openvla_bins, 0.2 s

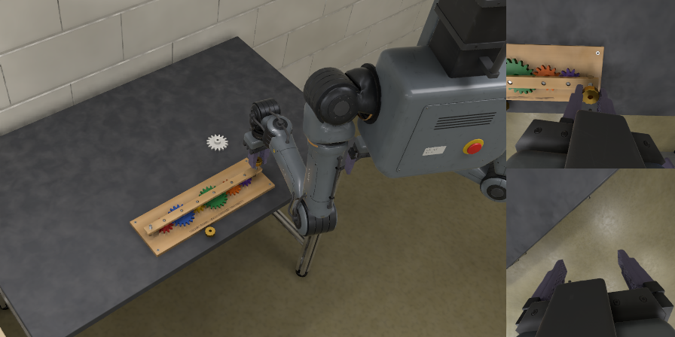R 341 -5 1910, -11 64 76, 97 -11 23, 94. L 14 -24 1902, -10 65 76, 86 -33 40, 29. Base. Camera 2342, 11 -65 -76

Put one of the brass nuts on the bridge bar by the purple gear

128 128 128 128 128 128 255 128 129 129 128 128 128 0 128 128 128
